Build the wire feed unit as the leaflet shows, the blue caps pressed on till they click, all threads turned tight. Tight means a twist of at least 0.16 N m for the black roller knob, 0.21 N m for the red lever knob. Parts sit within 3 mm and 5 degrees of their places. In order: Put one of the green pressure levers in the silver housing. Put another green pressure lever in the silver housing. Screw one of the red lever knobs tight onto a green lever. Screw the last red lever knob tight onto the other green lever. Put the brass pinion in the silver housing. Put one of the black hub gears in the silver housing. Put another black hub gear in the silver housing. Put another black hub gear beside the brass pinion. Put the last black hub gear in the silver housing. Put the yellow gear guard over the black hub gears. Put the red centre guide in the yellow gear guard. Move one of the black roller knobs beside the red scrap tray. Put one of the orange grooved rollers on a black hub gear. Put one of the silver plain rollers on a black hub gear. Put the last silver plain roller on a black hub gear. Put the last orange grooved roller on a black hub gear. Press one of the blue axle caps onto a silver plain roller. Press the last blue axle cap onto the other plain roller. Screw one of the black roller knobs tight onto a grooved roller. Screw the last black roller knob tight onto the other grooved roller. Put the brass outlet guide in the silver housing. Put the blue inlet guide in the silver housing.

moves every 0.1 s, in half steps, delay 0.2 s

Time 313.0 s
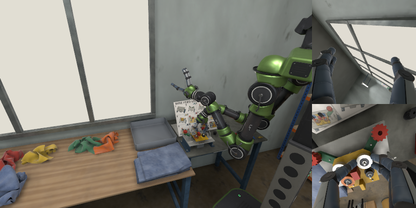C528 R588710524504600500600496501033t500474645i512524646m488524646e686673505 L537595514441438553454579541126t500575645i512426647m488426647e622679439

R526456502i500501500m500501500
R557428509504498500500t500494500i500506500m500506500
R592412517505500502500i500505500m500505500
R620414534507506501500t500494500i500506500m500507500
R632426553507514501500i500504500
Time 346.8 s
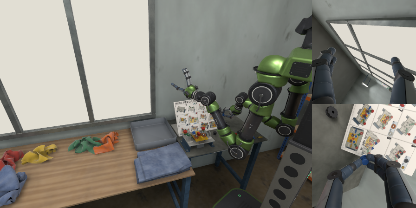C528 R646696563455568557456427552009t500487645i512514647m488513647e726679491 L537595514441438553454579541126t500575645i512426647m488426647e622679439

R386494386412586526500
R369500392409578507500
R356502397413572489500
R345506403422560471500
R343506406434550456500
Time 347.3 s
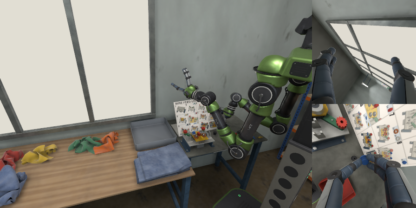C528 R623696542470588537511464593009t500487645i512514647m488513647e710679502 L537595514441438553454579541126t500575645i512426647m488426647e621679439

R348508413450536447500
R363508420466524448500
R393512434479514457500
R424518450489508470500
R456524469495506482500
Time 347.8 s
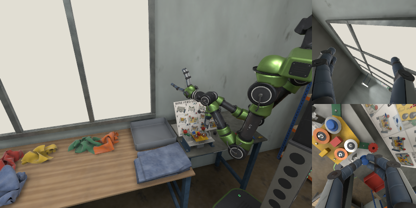C528 R595699526506599509529490595009t500487645i512514647m488513647e675668512 L536596514441439553454579541126t500575645i512426647m488426647e622679439

R478526484
R493520495
R499512498t500505498i500493497m500492496
hold
Rm500492497
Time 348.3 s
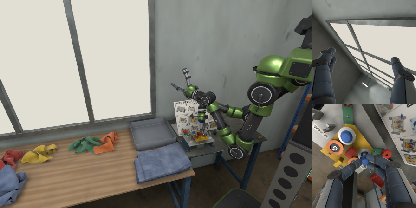C528 R589703523514599507531489595010t500487645i512514647m488513647e668664512 L537595514441438553454579541126t500575645i512426647m488426647e622679439

hold
hold
hold
hold
hold
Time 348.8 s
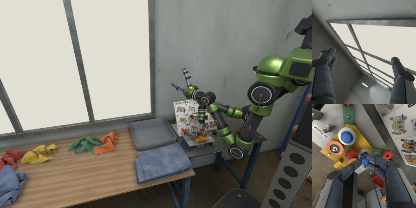C528 R589703523514599507531489595010t500487645i512513647m488513647e668664512 L536595514441438553454579541126t500575645i512426647m488426647e622679439

R503498501
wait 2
R504500503
R500500504499500503500
R500502504
R500502504
R501504502
R503506501
R503508501
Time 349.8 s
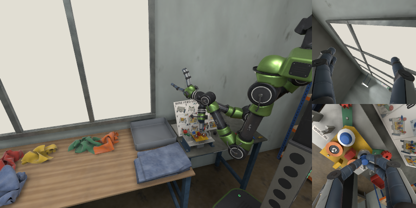C528 R588704524513599506531490595010t500487645i512513647m488513647e668664512 L536595514441438553454579541126t500575645i512426647m488426647e622679439

R504510500
R502512499
R504512498
R504512498
R504512498
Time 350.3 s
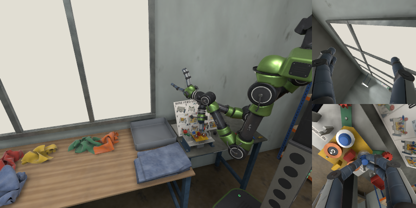C528 R588706524513599506531490595010t500487645i512513647m488513647e668664512 L536595514441438553454579541126t500575645i512426647m488426647e622679439

R504512500
Rt500507498i500491497m500491496
Rt500508498m500490496
Ri500490496
hold
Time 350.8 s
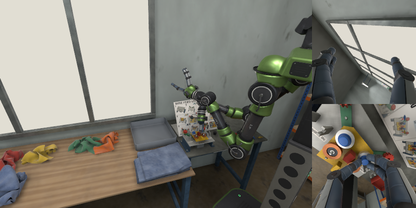C528 R588707524512599507531490595010t500487645i512514646m488513647e668664512 L537595514441438553454579541126t500575645i512426647m488426647e622679439

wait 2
R504512500
R504514500
R504516500
hold
Rt500510496i500491497m500491497
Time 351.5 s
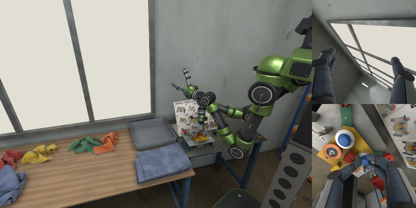C528 R588707524512599506531490595010t500487645i512514646m488513647e668664512 L537595514441438553454579541126t500575645i512426647m488426647e622679439

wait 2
R504510500
R504506500
R504504500
R504500500
R504496500
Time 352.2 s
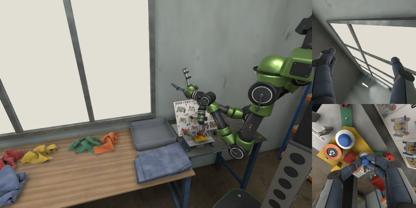C528 R588707524512599506531490595009t500488644i512514647m488514647e668664512 L537595514441438553454579541126t500575645i512426647m488426647e622679439

R504492500
hold
Rt500508497i500492497m500491496
Rt500510496i500491496m500491496
hold
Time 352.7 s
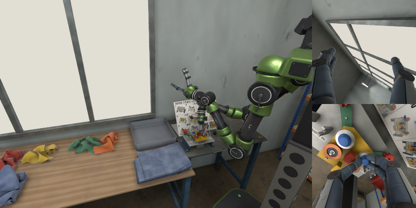C528 R588707524513599506531490595009t500487645i512514647m488513647e668664512 L536595514441438553454579541126t500575645i512426647m488426647e622679439

Rm500493497
hold
R504498500
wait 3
R504496500t500506498i500494498m500496499
R504494500500502500500t500501500i500499500m500499500
Rt500499500i500501500m500501500
R504492500500500500500t500498500i500503500m500502500
R511476503501500502500t500497500i500504500m500504500
R523458510502502504500t500501500i500500499m500500499
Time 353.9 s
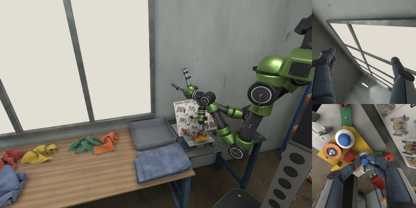C528 R588706524513599506531490594011t500485645i512515647m488513647e669664512 L536595514441438553454579541126t500575645i512426647m488426647e622679439

R560456529503508510500t500495500i500506500m500507500
R603466550502514517500t500496500i500503500m500504500
R637486568504518520500t500493500i500506500m500507500
R655504577505520522500t500496500i500502500
R658516586507518521500t500495500i500504500m500505500
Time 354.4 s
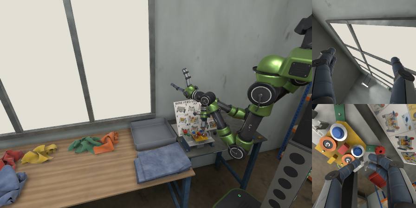C528 R598700528507599507536491593022t500481645i512520647m488519647e681671512 L536596514441438553454579541126t500575645i512426647m488426647e622679439

R653522594507518521500
R642524606510516519500
R632524614512514519500
R621524624514512518500
R614524628514510518500
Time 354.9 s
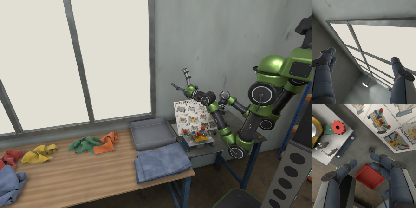C528 R628703546493599512548493587032t500475646i512524647m488524646e707678506 L537595514442438553454579541126t500575645i512426647m488426647e622679439

R608524633516508517500
R603524636517508516500
R599522638516508514500
R596522640516508514500
R586524642514504513500
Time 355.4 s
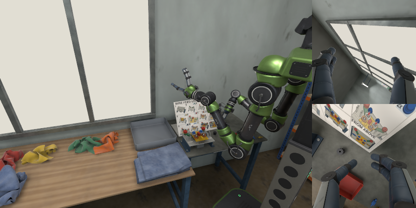C528 R650708571482596522555492583032t500475646i512524647m488524646e714679504 L537595514442438553454579541126t500575645i512426647m488426647e622679439

R569526644513502511500
R533528641507496510500
R495530636505492509500
R454530619502490508500
R428528599502492508500
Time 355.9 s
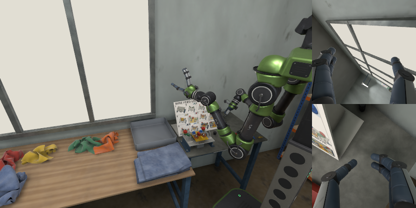C528 R663713599474592529557490582032t500475646i512524647m488524646e712677518 L537595514442438553454579541126t500575645i512426647m488426647e622679439

R408526578504494507500
R400522564504494507500
R399520553505494504500
R400518546
R402516538504496498500
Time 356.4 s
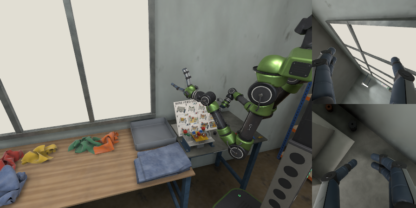C528 R649719618468590528552492585032t500475646i512524647m488524646e704670536 L537595515441438553454579541126t500575645i512426647m488426647e622679439

R408514530503498496500
R414512520503498494500
R422508511503500492500
R437504504502500490500
R454502502503500492500
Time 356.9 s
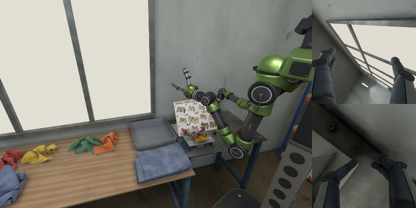C528 R630722625469590529550490586032t500475646i512524647m488524646e693661547 L537595515441438553454579541126t500575645i512426647m488426647e622679439

R472500499502500495500
R487500498
hold
hold
hold
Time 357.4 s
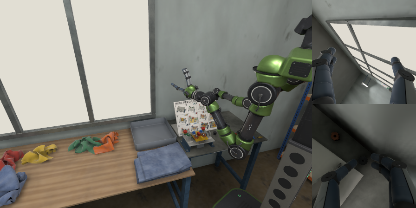C528 R623723626473592530550487586032t500475646i512524647m488524646e689658549 L537595514441438553454579541126t500575645i512426647m488426647e622679439

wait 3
R501514497t500499500i500501500m500501500
R501528497502500499500
R501540497
R501540497
R501534497
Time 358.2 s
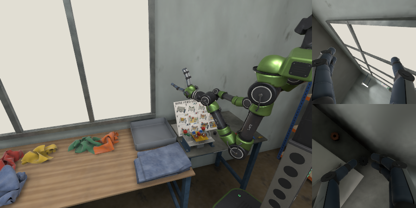C528 R623726626473592530550486586034t500474646i512525647m488525647e688658550 L537595514441438553454579541126t500575645i512426647m488426647e622679439

R501524497t500504500i500496500m500496500
R501514497t500508500i500492500m500493500
R501506497500502500500t500504499i500497499m500497499
Rt500503500i500497500m500498500
R502498499500500500500i500495500m500495500
